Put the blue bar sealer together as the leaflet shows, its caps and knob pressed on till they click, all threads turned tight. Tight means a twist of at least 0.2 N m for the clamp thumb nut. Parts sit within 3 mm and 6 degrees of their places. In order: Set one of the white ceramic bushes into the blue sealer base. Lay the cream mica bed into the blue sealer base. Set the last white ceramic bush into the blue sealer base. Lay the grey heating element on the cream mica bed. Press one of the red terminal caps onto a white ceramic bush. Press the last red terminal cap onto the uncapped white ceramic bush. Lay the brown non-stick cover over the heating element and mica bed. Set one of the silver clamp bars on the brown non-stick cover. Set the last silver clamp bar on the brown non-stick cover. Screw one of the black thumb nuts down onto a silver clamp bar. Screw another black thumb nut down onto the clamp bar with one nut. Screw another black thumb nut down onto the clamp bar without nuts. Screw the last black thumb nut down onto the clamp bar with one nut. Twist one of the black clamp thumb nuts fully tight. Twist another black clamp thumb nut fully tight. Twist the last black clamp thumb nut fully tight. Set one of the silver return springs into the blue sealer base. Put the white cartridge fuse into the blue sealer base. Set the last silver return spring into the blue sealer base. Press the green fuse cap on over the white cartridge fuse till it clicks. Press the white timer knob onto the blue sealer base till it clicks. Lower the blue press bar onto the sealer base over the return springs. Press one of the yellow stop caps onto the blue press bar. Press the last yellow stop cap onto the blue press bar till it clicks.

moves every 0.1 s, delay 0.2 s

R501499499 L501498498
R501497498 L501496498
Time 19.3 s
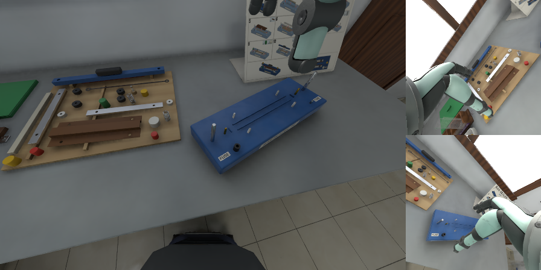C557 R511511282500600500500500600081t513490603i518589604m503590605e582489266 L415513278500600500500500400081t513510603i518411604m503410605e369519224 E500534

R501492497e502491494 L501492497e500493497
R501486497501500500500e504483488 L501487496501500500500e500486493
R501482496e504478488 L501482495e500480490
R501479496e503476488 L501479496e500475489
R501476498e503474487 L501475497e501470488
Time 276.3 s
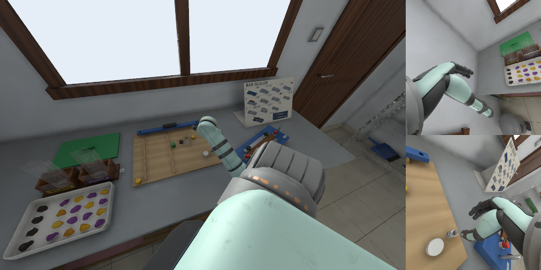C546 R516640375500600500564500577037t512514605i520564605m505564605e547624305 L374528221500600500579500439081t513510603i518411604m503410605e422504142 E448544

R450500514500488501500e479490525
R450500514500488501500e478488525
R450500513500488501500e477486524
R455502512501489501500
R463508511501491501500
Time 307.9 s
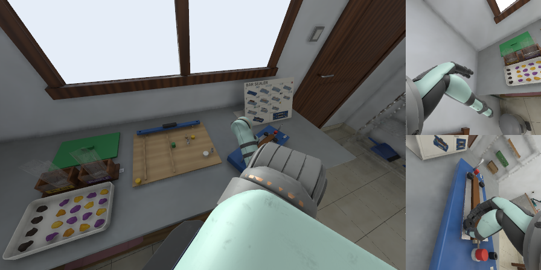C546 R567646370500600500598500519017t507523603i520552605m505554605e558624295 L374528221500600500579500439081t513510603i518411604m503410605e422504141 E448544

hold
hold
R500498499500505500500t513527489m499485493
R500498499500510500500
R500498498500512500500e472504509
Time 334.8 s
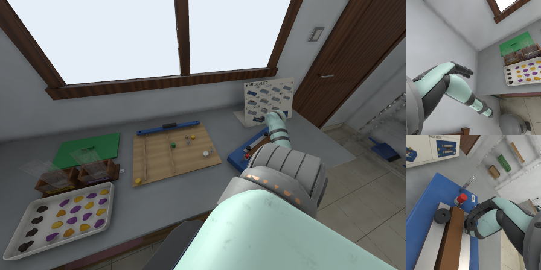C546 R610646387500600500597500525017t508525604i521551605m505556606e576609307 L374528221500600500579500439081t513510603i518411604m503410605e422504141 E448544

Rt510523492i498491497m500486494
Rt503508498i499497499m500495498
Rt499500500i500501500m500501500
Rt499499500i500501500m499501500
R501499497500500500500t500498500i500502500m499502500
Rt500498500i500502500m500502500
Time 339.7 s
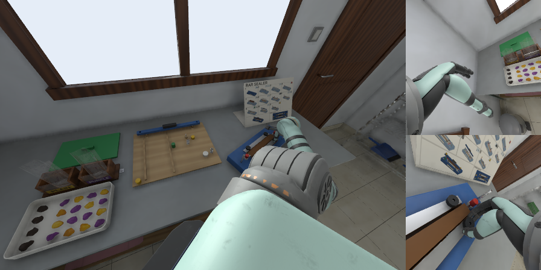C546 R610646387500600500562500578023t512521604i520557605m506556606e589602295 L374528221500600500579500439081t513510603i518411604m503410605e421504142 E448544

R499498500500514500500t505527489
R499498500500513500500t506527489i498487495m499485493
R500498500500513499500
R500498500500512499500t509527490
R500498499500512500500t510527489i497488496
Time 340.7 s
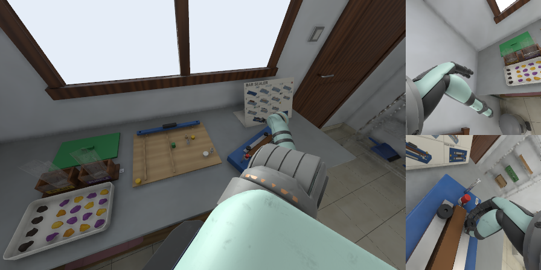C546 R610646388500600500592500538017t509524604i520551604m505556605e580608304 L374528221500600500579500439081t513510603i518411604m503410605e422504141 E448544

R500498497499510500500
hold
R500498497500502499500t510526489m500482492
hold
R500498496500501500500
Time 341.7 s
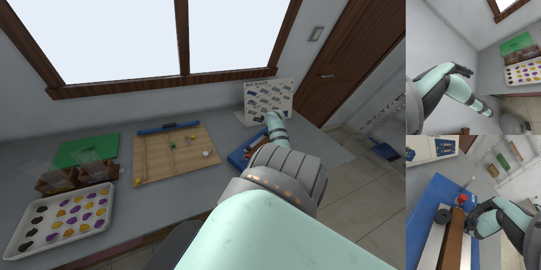C546 R610646388500600500598500521016t509525603i520551604m508556605e575609308 L374528221500600500579500439081t513510603i518411604m503410605e422504141 E448544

R500498498500510500500
R500498497499509500500t513527489m496481492
R499498497499506500500
R499498497500503500500
hold
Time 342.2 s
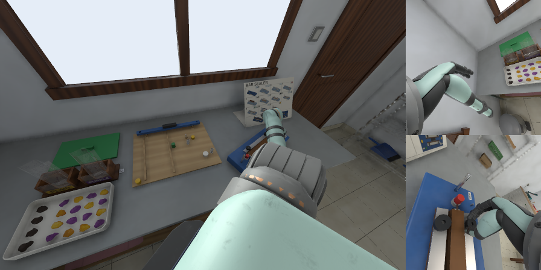C546 R610646388500600500600500506016t509525603i520550604m508557605e571609313 L374528221500600500579500439081t513510603i518411604m503410605e422504141 E448544

Rt515526489m498480491
R500498496500502500500
R500498497500506500500
R500498497500511500500t516526488
R500499497500512500500
R500499496500510500500
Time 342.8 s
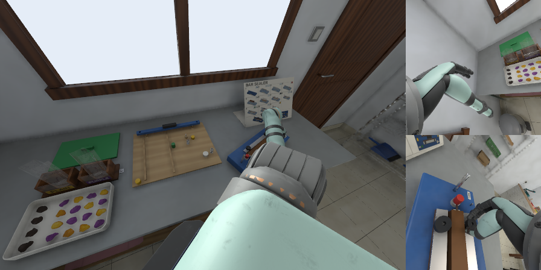C546 R610646388500600500600500501016t508525603i520550604m506558606e570609314 L374528221500600500579500439081t513510603i518411604m503410605e421504141 E448544

R499498496500507500500t519527488m498479490
Rm498480491
hold
Rm498478490
Rt514521493i498493498m499483493
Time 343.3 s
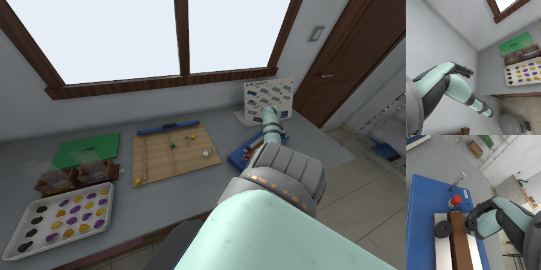C546 R610646388501600500599499489016t506526603i520549604m506559606e567609317 L374528221500600500579500439081t513510603i518411604m503410605e421504141 E448544

Rt506507498i499498499m501494498
Rt499499500i499500500m503501501
Rt499498500i499500499m501502500
Rt500497500i499501500m501501500
Rt501497500i499502499m501502499
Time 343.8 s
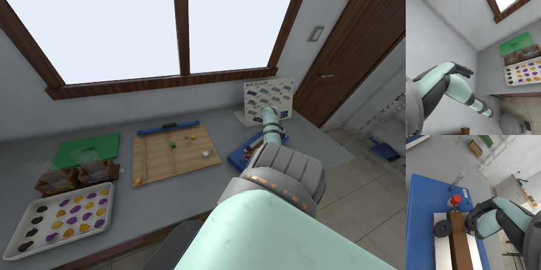C546 R610646388501600500599500488017t506526603i521551605m505560606e567609318 L374528221500600500579500439081t513510603i518411604m503410605e422504141 E448544

Rt502492500i500507500m501505499
Rt506489502i500510501m500505499
Rt508488502i499511501m500503499
Rt509489502i498508501m500499500
Rt509489502i499502500m500496500
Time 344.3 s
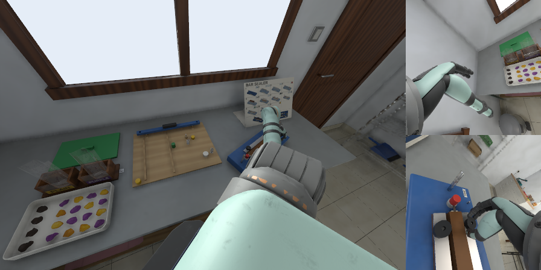C546 R610646388501600500599499487026t506522602i521557604m506565606e567609318 L374528221500600500579500439081t513510603i518411604m503410605e422504141 E448544

Rt508491501
Rt505495501i500498500
Rt503498500
R501500500
Rt500501500
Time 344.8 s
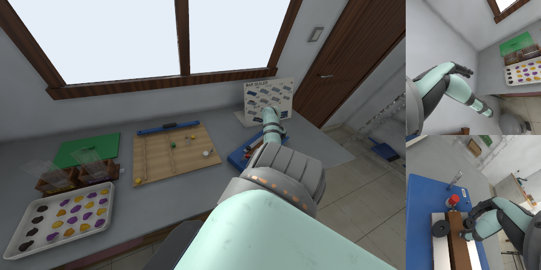C546 R610646388500600500599500487039t516512605i520563605m506562605e567609319 L374528221500600500579500439081t513510603i518411604m503410605e422504142 E448544

R500498500t499503500
R500493500t499504500
R498487499500499500500t497504500
R486483497500495500500t497504500e496506495
R472482494500491500500e491513489
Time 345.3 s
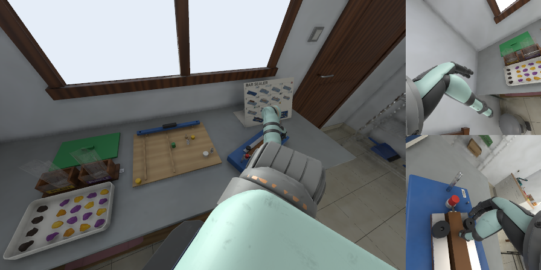C546 R610645388500600500599500487037t516513605i520562605m506562605e567609319 L374528221500600500579500439081t513510603i518411604m503410605e422504141 E448544

R460488492500487500500
R451495491499483500500
R448498490499482500500
R448499491500482501500e484517481
R448500491500482501500e486514482
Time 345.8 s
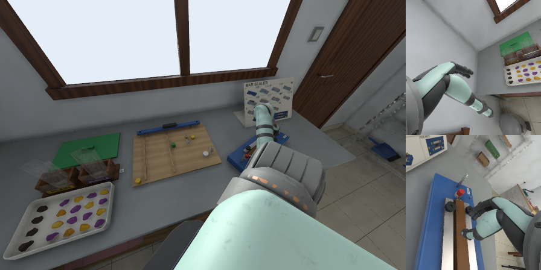C546 R593639385501600500600499507033t513516605i520562605m506562605e560617312 L374528221500600500579500439081t513510603i518411604m503410605e422504142 E448544

R449500490499482501500e485512483
R449499490499482501500e485509485
R448499491500482501500e486508487
R448500491500482501500e488507488
R448500491499482500500e489506490
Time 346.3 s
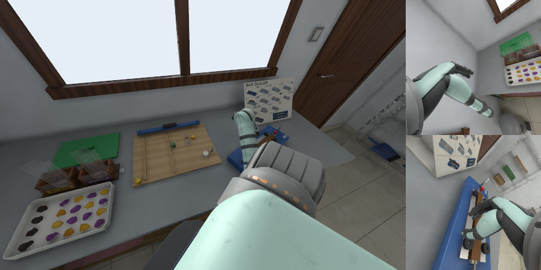C546 R565639380500600500592500540033t513517605i520562605m506562605e552624302 L374528221500600500579500439081t513510603i518411604m503410605e422504142 E448544

R449499491499482500500e489505492
R449500490500482501500e489504494
R449500491500482501500e490503496
R450500491499483501500e490502498
R457505492499485501500
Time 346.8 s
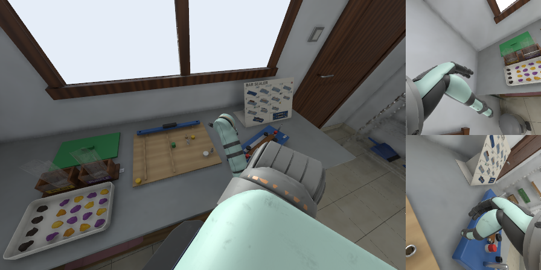C546 R536639375501600500573499569033t513517605i520562605m506562605e546627297 L374528221500600500579500439081t513510603i518411604m503410605e422504142 E448544

R468510494500488501500
R483511497
R495509499500498501500
R500505499
R501502500
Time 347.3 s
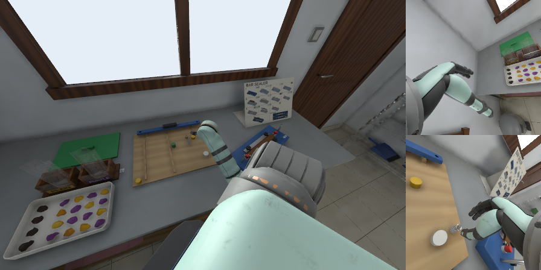C546 R516643371501600500555500584033t513517605i520562605m506562605e544628296 L374528221500600500579500439081t513510603i518411604m503410605e422504142 E448544

R501500500
hold
hold
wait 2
R502499499
hold
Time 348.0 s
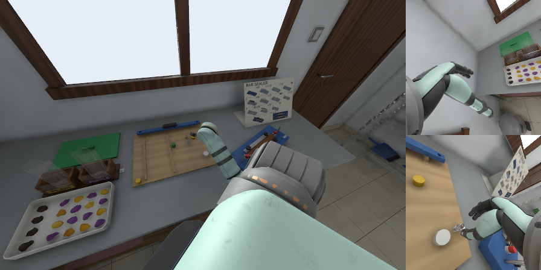C546 R516644371500600500554500584033t513517605i520562605m506562605e545628296 L374528221500600500579500439081t513510603i518411604m503410605e422504142 E448544

hold
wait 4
R501504500t500503500i500499500m500499500
R501511500t500511497i500495499m499494498
R501517500t500503500i500499500m500498500e511498499
R501520499t500511497i499494499m500494498e512498500
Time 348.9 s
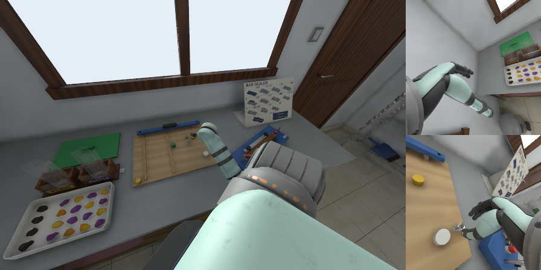C546 R516646371500600500554500584033t513517605i520562605m506562605e546627295 L374528221500600500579500439081t513510603i518411604m503410605e422504142 E448544

R501516499t500496501i500500501m500501501e509498499
R501510500
hold
hold
hold
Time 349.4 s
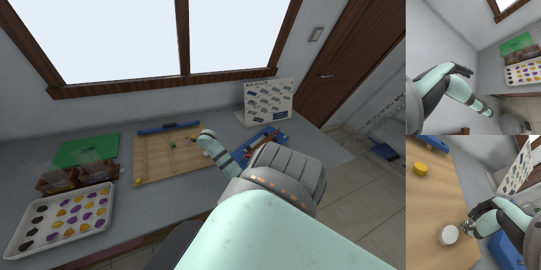C546 R516655371500600500554500584024t513522604i520559605m505558605e550627295 L374528221500600500579500439081t513510603i518411604m503410605e422504142 E448544

hold
Rt500503500i500496500m500497500
Rt500505500i500494500m500495500
Ri500493500m500495500
Rt500504500i500493500m500495500
Rt500504500i500493500m500495500
Ri500493499m500495500
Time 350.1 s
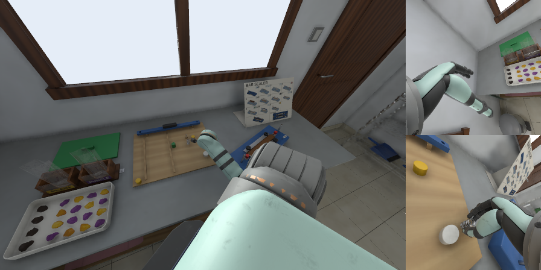C546 R516655371500600500554500584019t513523604i520554606m505555605e551627295 L374528221500600500579500439081t513510603i518411604m503410605e422504142 E448544

Rt499500500i500496499m500495500
Rt500499500i500499499m500495500
Rm500494500
Rt500505499i499497499m500499499
Rt501509498i499495499m500499498
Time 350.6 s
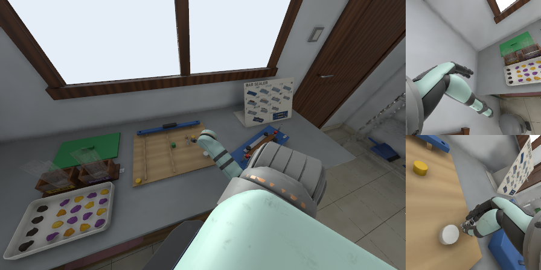C546 R516655371500600500554500584013t512523605i520548606m505549606e551627295 L374528221500600500579500439081t513510603i518411604m503410605e422504142 E448544

Rt500508498i499496499
hold
R500493499t500506499
R502486500
R511478503
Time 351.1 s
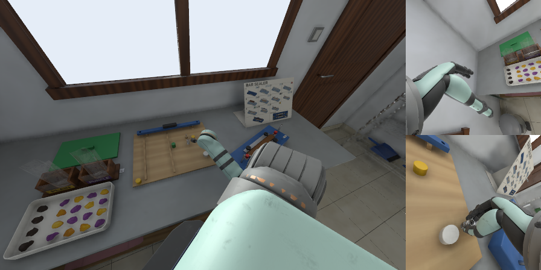C546 R516655371500600500554500584011t512525604i520548606m505549605e551627295 L374528221500600500579500439081t513510603i518411604m503410605e422504142 E448544

R521473507500502500500
R533477511500503500500m500497499e511496507
R544484515500503500500t501507498i499496499e523492508
R549487516500503500500e526490507
R549487516500503499500e525489507
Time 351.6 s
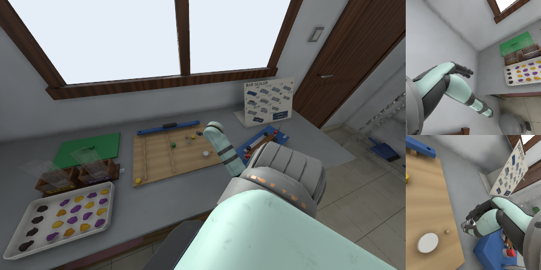C546 R525644374500600500556500583011t512525605i520548605m505549605e552626296 L374528221500600500579500439081t513510603i518411604m503410605e422504142 E448544

R549487516500504499500t501507498i499495498e525487507
R548487516500504500500
R548487516501503500500
R548487516501503499500
R548487516500504499500
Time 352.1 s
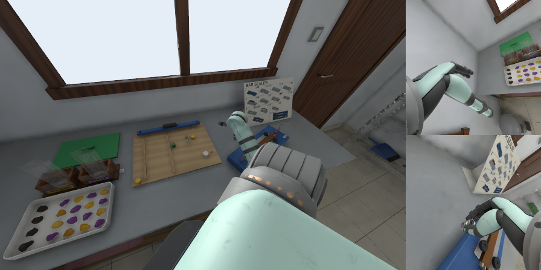C546 R552638383499600499561501579011t512525604i520548605m505549605e565619301 L374528221500600500579500439081t513510603i518411604m503410605e422504142 E448544

R548487515500504500500e522482509
R548487516501503500500
R548487516501503499500
R547486515501503499500
R547487515500504499500
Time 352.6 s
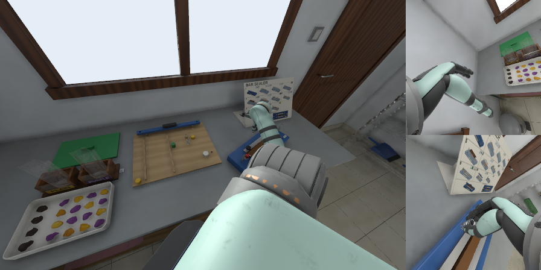C546 R579631393499600499566501575011t512525604i520548605m505549605e577610306 L374528221500600500579500439081t513510603i518411604m503410605e422504142 E448544

R548487516500504499500
R547487516501503499500
R547487515501503500500
R546488515501503499500
R539495512500503499500
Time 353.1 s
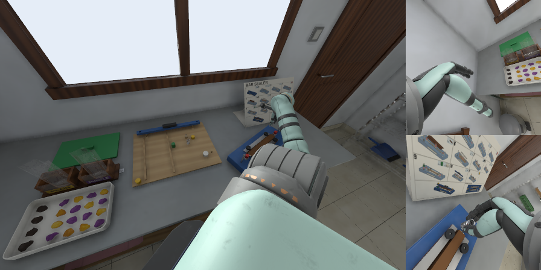C546 R605625402500600499571501571011t512525604i520548605m505549605e584598313 L374528221500600500579500439081t513510603i518411604m503410605e422504141 E448544

R530502509500503499500
R516506505
R504507501
R499504499
R499502498
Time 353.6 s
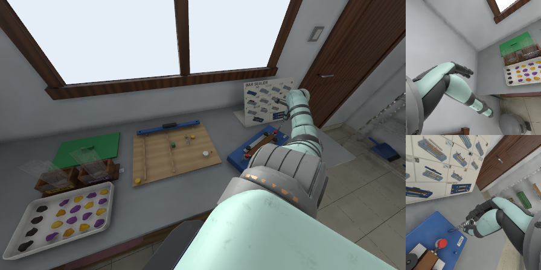C546 R624624408499600499574501567011t512525604i520548605m505549605e585586322 L374528221500600500579500439081t513510603i518411604m503410605e422504141 E448544

hold
hold
hold
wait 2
R498497499
hold
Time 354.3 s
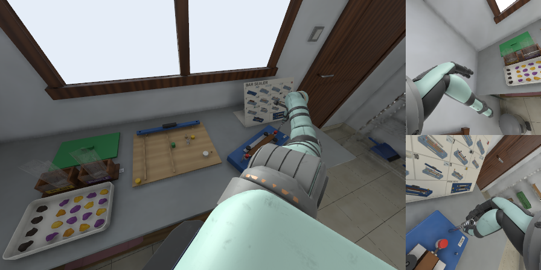C546 R624626408500600499574500567011t512525604i520548605m505549605e585587322 L374528221500600500579500439081t513510603i518411604m503410605e422504141 E448544

hold
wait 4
R500499499501500501500
R500500499501500502500
R501500499501500503500
R501501499501500503500
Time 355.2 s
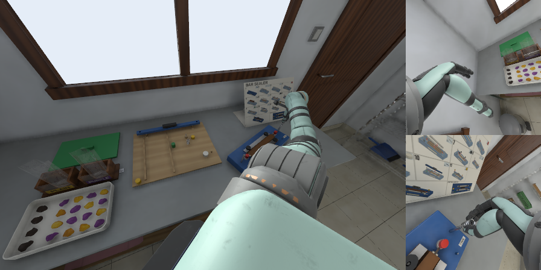C546 R624626408499600500574501567011t512525604i520548605m505549605e585587322 L374528221500600500579500439081t513510603i518411604m503410605e422504141 E448544

R500505499
R500509499
R500515499
R499521499
R500525499
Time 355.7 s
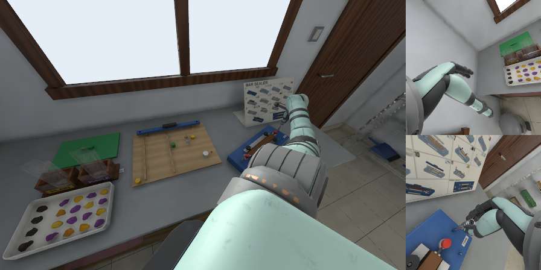C546 R624630408496600501574503567011t512525604i520548605m505549605e585588322 L374528221500600500579500439081t513510603i518411604m503410605e422504141 E448544

R500525500
R499519499
R499511499
R500504499
hold
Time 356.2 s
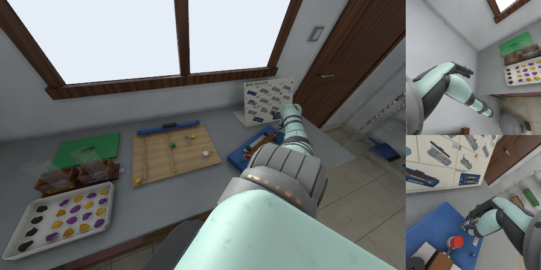C546 R624643408496600501574503567011t512525604i520548605m505549605e581590324 L374528221500600500579500439081t513510603i518411604m503410605e422504141 E448544

hold
Rt502508498i500496499
hold
hold
Rt500504499i499498499m500499499
Rt499500500i499500500m500499500
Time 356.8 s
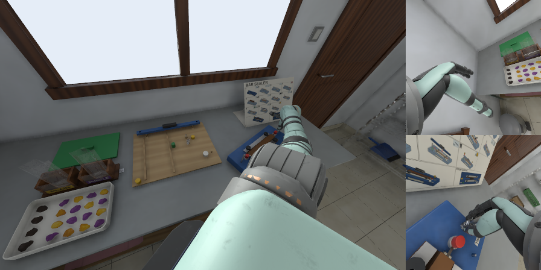C546 R624644408496600501574502567011t513525604i521548606m505549605e581590324 L374528221500600500579500439081t513510603i518411604m503410605e422504141 E448544

Rt500499500i499501500m500501500
Rt500498500i500502500m500502500
Rt500498500i500502500m500503500
Rt500497500i500503500m500503500
Rt500496500i500508500m500507500
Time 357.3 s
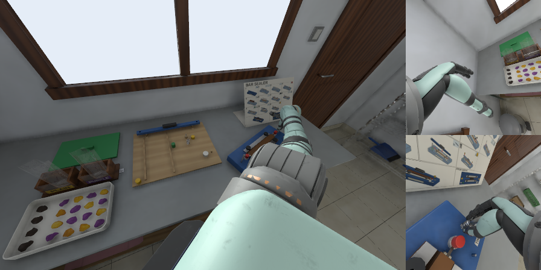C546 R624644408496600501574502567014t513523605i520550606m506550605e581590324 L374528221500600500579500439081t513510603i518411604m503410605e422504141 E448544

Rt500498500
hold
Rt500501500
R500497499
hold
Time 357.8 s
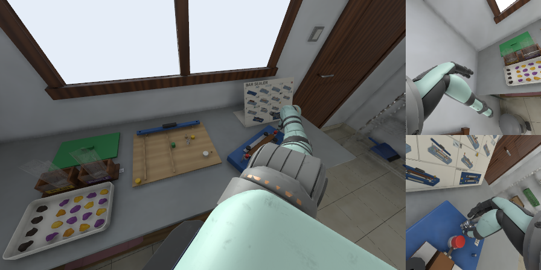C546 R624644408496600501574502567025t512520605i520558606m506557605e581590324 L374528221500600500579500439081t513510603i518411604m503410605e422504141 E448544

R499494499
R499488499
R498478499500499500500
R494466499500498500500
R483461498500495500500
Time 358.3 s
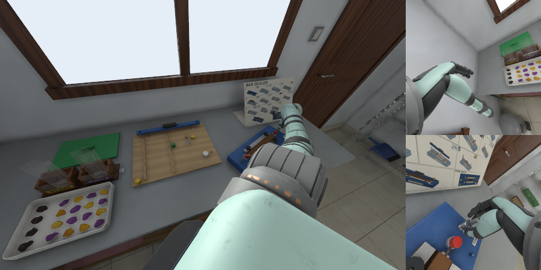C546 R624641408496600501574502567024t513521605i521558606m506558605e582590323 L374528221500600500579500439081t513510603i518411604m503410605e422504141 E448544

R468465497500490500500e508505486
R457476496500487500500e505509485
R450490495500485500500
R447499496500484500500
R446503496499483501500
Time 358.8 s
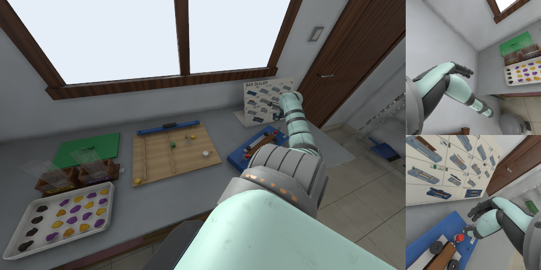C546 R608625407497600501562501578024t513521605i521558606m506558605e586592317 L374528221500600500579500439081t513510603i518411604m503410605e422504142 E448544

R446504496499483501500
R446505496500484500500
R446504496500484500500
R446504495500483501500
R446505495500483501500
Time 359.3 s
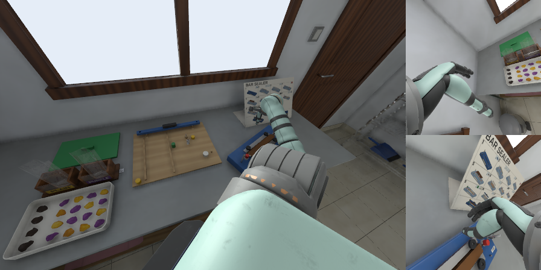C546 R579628405498600500535501594024t513521605i521558606m506558605e583600312 L374528221500600500579500439081t513510603i518411604m503410605e422504141 E448544

R446505496500483501500
R447504496500483500500
R446504496500484500500
R446504496500484501500
R447504496500483501500
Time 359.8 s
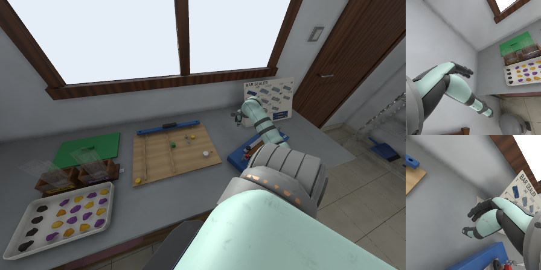C546 R550630403499600499504501600024t513521605i521558606m506558605e578605313 L374528221500600500579500439081t513510603i518411604m503410605e422504142 E448544

R447503496500483500500
R447503496500484500500
R448504496500484501500
R448504495500484501500
R448503495501484500500
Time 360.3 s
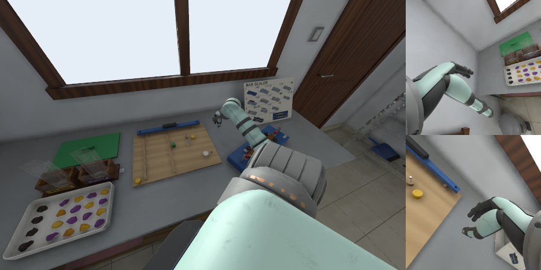C546 R520633401500600499473501596024t513521605i521558606m506558605e569607319 L374528221500600500579500439081t513510603i518411604m503410605e422504142 E448544

R448503496501484500500
R448503496500484501500e471503513
R448503495500483501500e469503512
R453506495500485500500
R462510497501489501500
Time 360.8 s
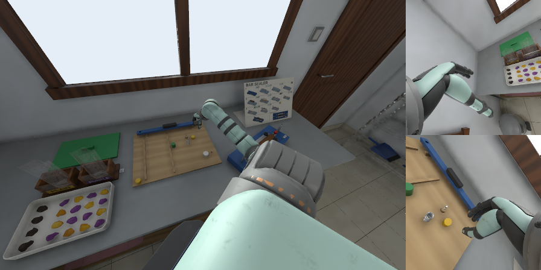C546 R491636398500600500445500584024t513521605i521558606m506558605e555609327 L374528221500600500579500439081t513510603i518411604m503410605e422504141 E448544

R476511498501493501500
R491510498
R499507498500499501500
R502503499
R501500500
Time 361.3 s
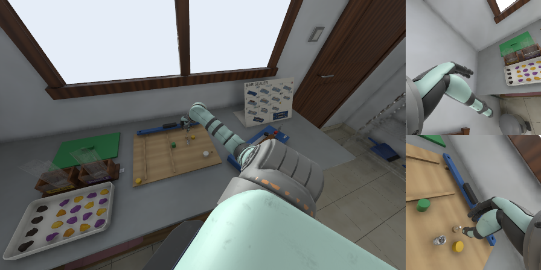C546 R477642397500600500433500574024t513521605i521558606m506558605e544610330 L374528221500600500579500439081t513510603i518411604m503410605e422504141 E448544

hold
hold
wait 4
R502499499
hold
hold
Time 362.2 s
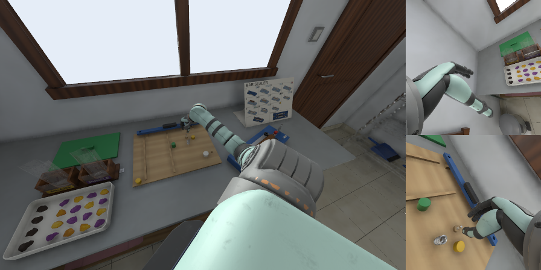C546 R477643397500600500433500574024t513521605i521558606m506558605e544610329 L374528221500600500579500439081t513510603i518411604m503410605e422504141 E448544

R501498500
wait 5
R500504500t500503500i499498500m500499500
R500511500t501509498i499494499m500496499
R500517500t500503500i499498500m500499500
R501520500500500499500t501509498i500495499m500496499
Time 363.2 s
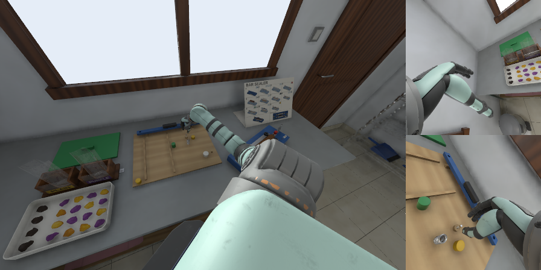C546 R477644397500600500433500574024t513521605i520558606m506558605e544610329 L374528221500600500579500439081t513510603i518411604m503410605e422504141 E448544

R501516500t500497501i500501500m500500501
R500510499
Rt499495501
hold
R501498500
